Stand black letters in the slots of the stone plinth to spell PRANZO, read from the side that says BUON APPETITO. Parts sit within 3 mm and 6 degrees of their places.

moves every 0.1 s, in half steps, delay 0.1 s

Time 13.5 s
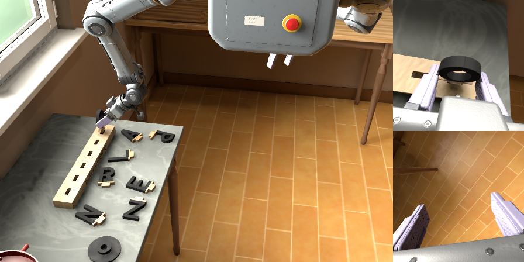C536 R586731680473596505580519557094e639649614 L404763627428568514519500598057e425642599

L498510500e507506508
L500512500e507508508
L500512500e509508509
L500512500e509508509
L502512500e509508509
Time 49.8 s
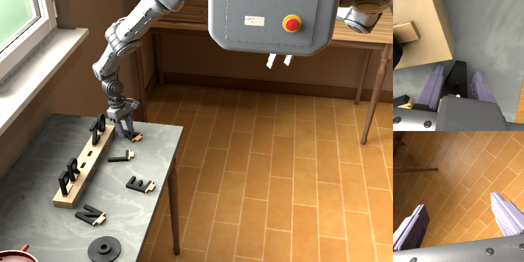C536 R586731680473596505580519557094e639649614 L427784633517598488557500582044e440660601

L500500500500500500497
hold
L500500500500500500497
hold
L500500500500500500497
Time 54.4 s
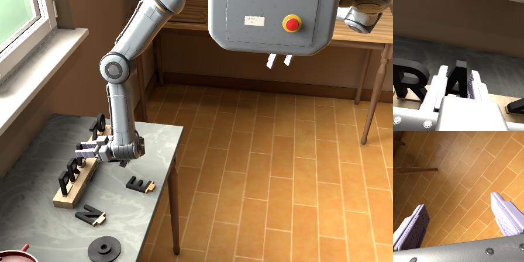C536 R586731680473596505580519557094e639649614 L393758576404521519520500598034e440666565

L500512500
L500514500
L500514500
hold
L500502500
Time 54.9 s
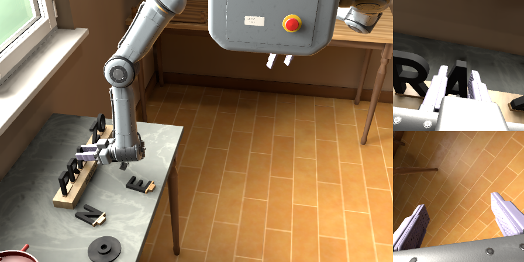C536 R586731680473596505580519557094e639649614 L393761576404521519520500598034e443668564

hold
hold
L500502500498500500506
hold
hold
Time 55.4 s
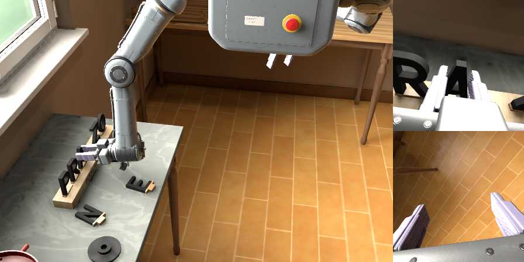C536 R586731680473596505580519557094e639649614 L392761576404521519520500598034e443668564

hold
hold
hold
L502498500
L510496499
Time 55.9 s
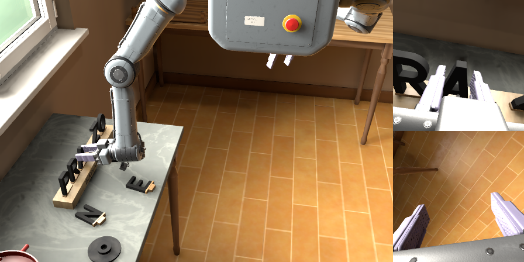C536 R586731680473596505580519557094e639649614 L392762576404521519520501598040e443668564

L520494495500500498500
L531492490499502492500
L537494482495504484500e471478516
L528500468488504471500e444452505
L515508457483506459532e425426483
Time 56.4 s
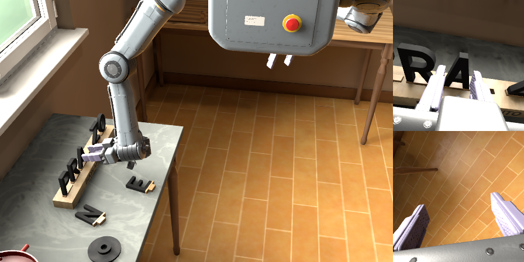C536 R586731680473596505580519557094e639649614 L400760573407531520522502598040e440666566

L507516446481508451500e422412471
L506520440481508449500e430408474
L508520436479508447500e441410486
L508520434479508447500e452420501
L508518432479508447500e463434512
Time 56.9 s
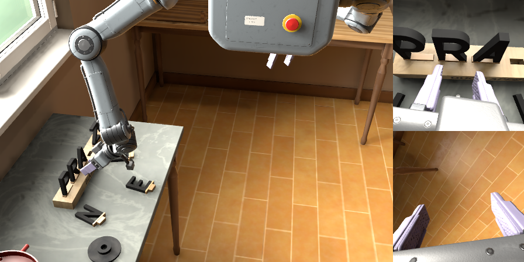C536 R586731680473596505580519557094e639649614 L403765557433572516531507595055e421644561

L510516431479508447500e473448516
L508514428479508447500e481462515
L508514428479506449500
L509512426477508448500
L510510431479508447500
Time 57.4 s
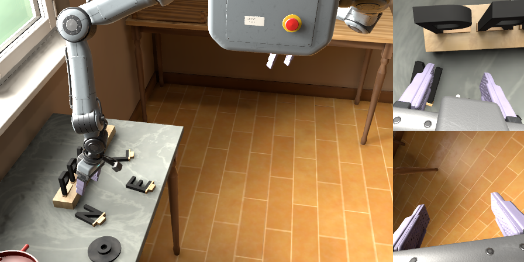C536 R586731680473596505580519557094e639649614 L406769538476597503542507591072e415631563

L510510433479508449500
L512510437479508449500
L511520451481506453500
L510528463485506459500
L509528479490504473500
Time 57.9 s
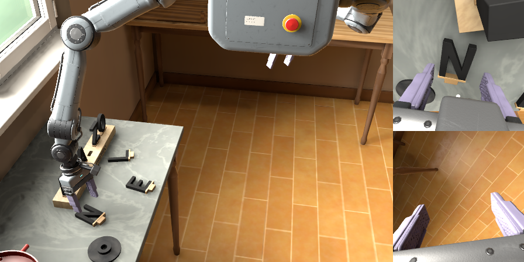C536 R586731680473596505580519557094e639649614 L408773521522596485550502586072e418636560

L504522492495502488500
L500512500
hold
hold
L502518500
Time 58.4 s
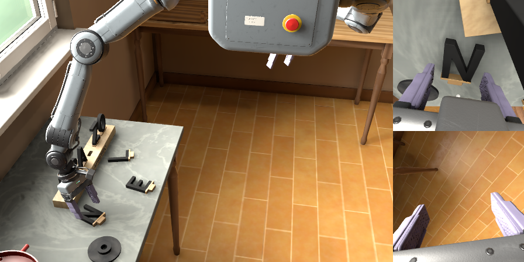C536 R586731680473596505580519557094e639649614 L409777520531593482552500586072e423645556

L504532500
L506530498
L500518500500500500460
L496510500500500500460
L498506500500500500460
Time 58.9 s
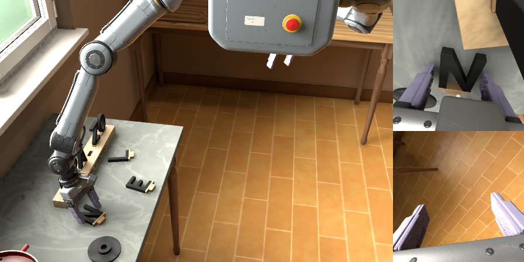C536 R586731680473596505580519557094e639649614 L409783520531593482551500586072e429652554

L500502500500502500460
L500500502500502500460
L500500500500500500490
L500500500500500500490
L500500500500500500490
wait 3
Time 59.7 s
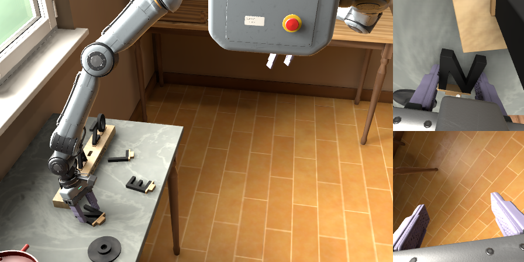C536 R586731680473596505580519557094e639649614 L409783520531593482552500585055e430653554

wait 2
L500490500
L500478502500500504500
L493466514505498514500
L494460530510494525500
L495466552514492535500
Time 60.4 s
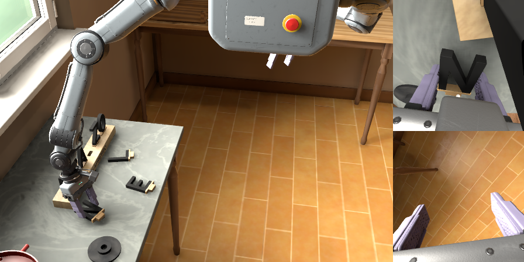C536 R586731680473596505580519557094e639649614 L409778522524596484551502586055e423645556

L494478572517492543500
L495484586519490547500
L494482592521490549500
L492480596521492549500
L492480596519492549500
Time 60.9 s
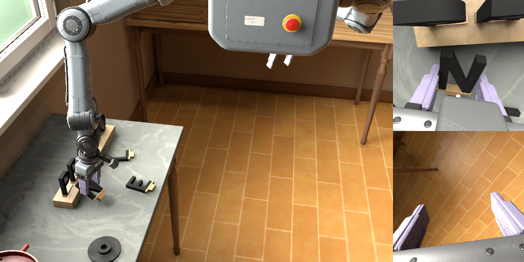C536 R586731680473596505580519557094e639649614 L407771543482598502542506591055e415631564

L492480596519490549500
L492480596519490549500
L492478594519490549500
L494474594521492551500e524552501
L494474592521492551500e533566512
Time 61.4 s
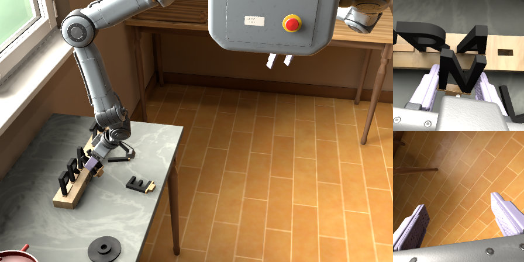C536 R586731680473596505580519557094e639649614 L405765570439578514530506595055e416635566

L495476588519490549500e545578525
L489478573519490549500e554582539
L482482561517492545500
L473492544512494533500
L466500528507496520500
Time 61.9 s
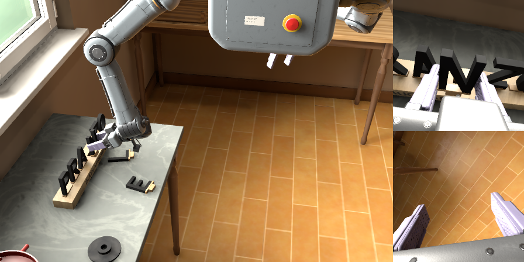C536 R586731680473596505580519557094e639649614 L402760590411542518520501598055e428654573

L471504512503500510500
L482504505
L490502501
hold
hold
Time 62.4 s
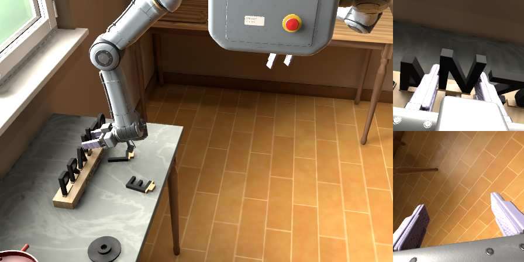C536 R586731680473596505580519557094e639649614 L396760593408536518519500598055e432658574

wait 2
L502502500
L504502502
L504506502500500498500
L500508500
L500508498
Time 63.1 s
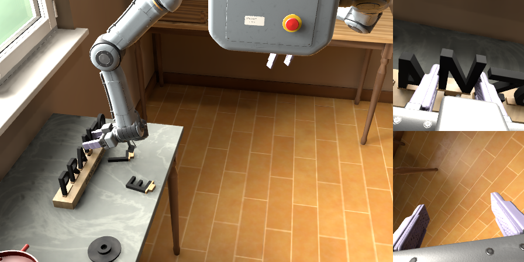C536 R586731680473596505580519557094e639649614 L397761593409536518519500598055e432659574

L500510498
L500512500
L500512500
L500512500
L500512500
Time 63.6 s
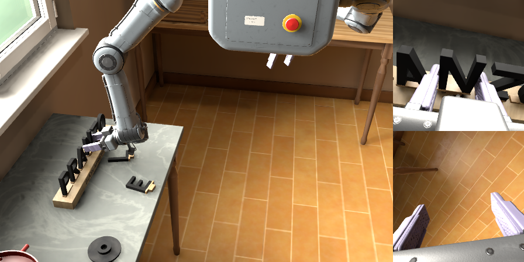C536 R586731680473596505580519557094e639649614 L396764593409536518519500598055e434661572

L500508500
hold
hold
L500502500500500500510
L500502500500500500506
hold
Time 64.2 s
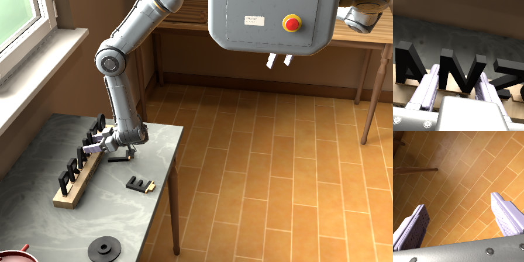C536 R586731680473596505580519557094e639649614 L396766593408536518519500598055e436662572

L500500500
L506498498
L518496497
L532488494
L549478491
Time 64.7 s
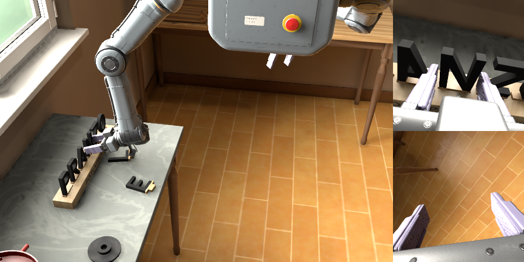C536 R586731680473596505580519557094e639649614 L398765593409536518519500598061e436662572

L553466491500500500514
L553452493e490484569
L545438493e486470593
L534424494e486456601
L524420494e483448585
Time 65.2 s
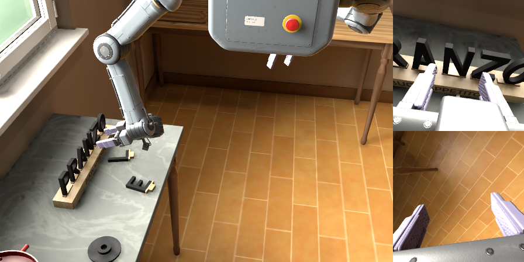C536 R586731680473596505580519557094e639649614 L412755590409537518520500598074e433658587

L514434495e481452555
L506458496e484466527
L502480498
hold
hold
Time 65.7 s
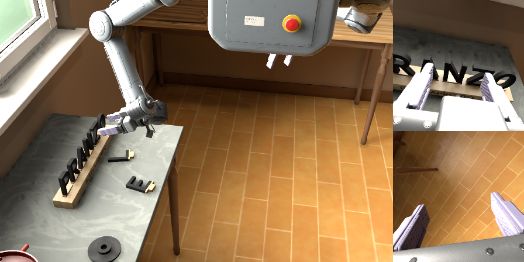C536 R586731680473596505580519557094e639649614 L416740589409537518519500598075e429648601

hold
hold
hold
hold
hold
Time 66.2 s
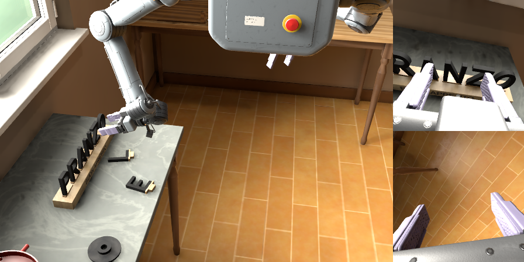C536 R586731680473596505580519557094e639649614 L416740589409536518519500598075e429648601

hold
hold
hold
hold
hold
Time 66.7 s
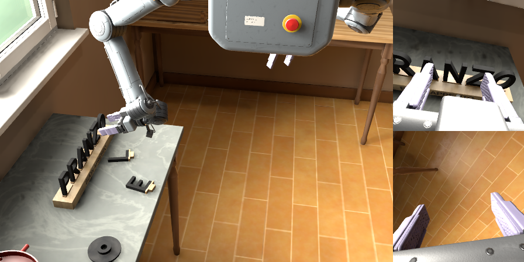C536 R586731680473596505580519557094e639649614 L416740589409536518519500598075e429648601

done
